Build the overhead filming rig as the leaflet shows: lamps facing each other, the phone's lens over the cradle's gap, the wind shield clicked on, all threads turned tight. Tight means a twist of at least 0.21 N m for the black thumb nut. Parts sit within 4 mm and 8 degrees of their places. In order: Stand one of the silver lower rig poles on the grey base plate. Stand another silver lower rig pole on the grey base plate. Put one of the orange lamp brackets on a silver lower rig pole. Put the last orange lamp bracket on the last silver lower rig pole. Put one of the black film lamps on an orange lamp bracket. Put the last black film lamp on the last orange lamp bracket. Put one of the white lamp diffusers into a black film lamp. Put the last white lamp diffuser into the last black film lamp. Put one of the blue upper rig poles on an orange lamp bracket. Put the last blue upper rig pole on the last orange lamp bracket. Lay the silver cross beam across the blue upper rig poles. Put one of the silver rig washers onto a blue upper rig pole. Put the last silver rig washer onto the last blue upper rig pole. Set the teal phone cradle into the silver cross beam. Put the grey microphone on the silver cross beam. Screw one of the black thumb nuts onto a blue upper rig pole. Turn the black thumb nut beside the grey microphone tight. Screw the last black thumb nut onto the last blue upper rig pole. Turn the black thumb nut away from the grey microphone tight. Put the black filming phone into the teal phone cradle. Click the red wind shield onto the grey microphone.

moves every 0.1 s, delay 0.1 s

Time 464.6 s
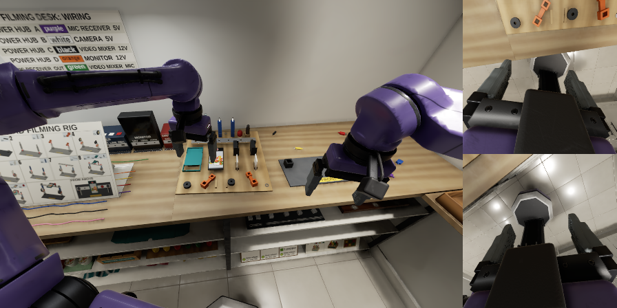C543 R559585301500600500597500477094e614532238 L475589337500600500597500477094e407530288

hold
R500498500 L500497500
R500492500e500492500 L500491500e500491500
R500483500e500483500 L500483500e500483500
R500473500e500475500 L500474500e500475500
R500468499e499472499 L500468499e501472499
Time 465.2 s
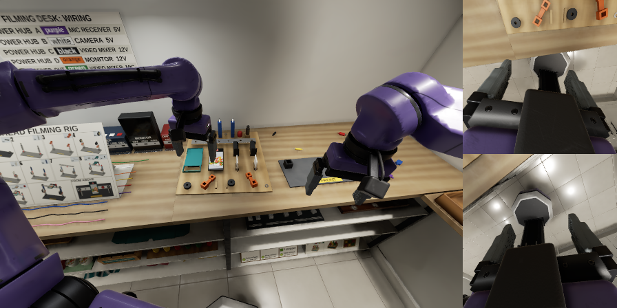C543 R559585301500600500597500477094e614531238 L475589337500600500597500477094e407528288

R500469499e499472499 L500469499e501472499
R500472500e499473500 L500472500e501473499
R500475500e500475500 L500476500e500475500
R500476500e500475500 L500476500e500475500
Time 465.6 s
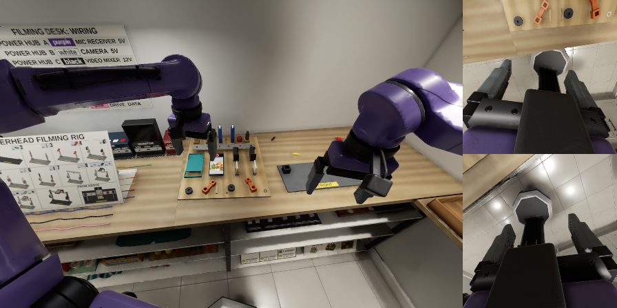C543 R559584301500600500597500477094e614530238 L475587337500600500597500477094e407528288

R500476500e500475500 L500476500e500475500
R500479500e501476501 L500479500e499477501
R500487500e501483501 L500487500e499483502
hold
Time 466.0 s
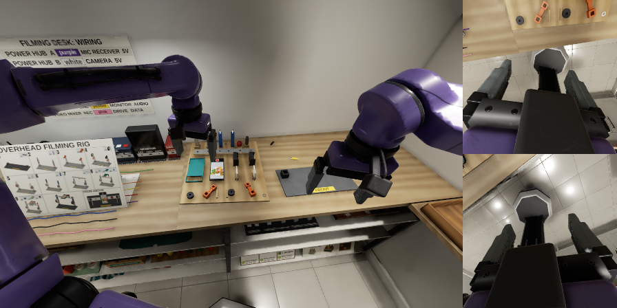C543 R559584301500600500597500477094e614531238 L475588337500600500597500477094e407529288

hold
hold
hold
hold
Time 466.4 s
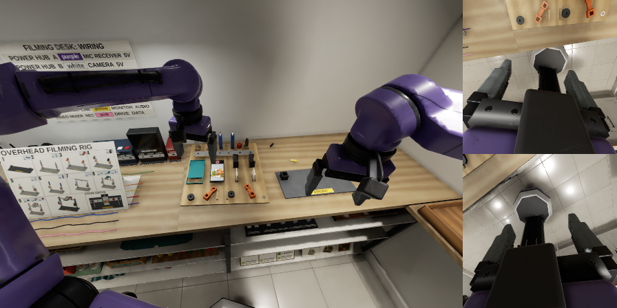C543 R559585301500600500597500477094e614532238 L475589337500600500597500477094e407529288

hold
B500500496
B500500488
B500500477
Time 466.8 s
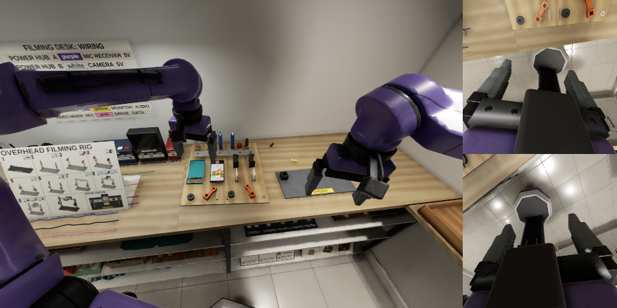C543 R559585301500600500597500477094e614532238 L475589337500600500597500477094e407529289

B500500466
R502500499 L502499499 B500500455
B500500446
L502499500 B500500438
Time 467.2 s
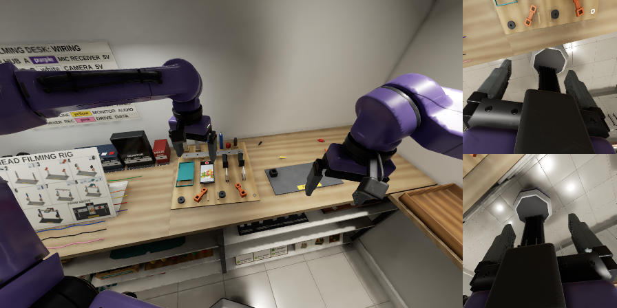C543 R559585301500600500597500477094e615532236 L475589337500600500597500477094e409529290

R501499499 B500500432
L501500500 B500500426
B500500422
B500500419
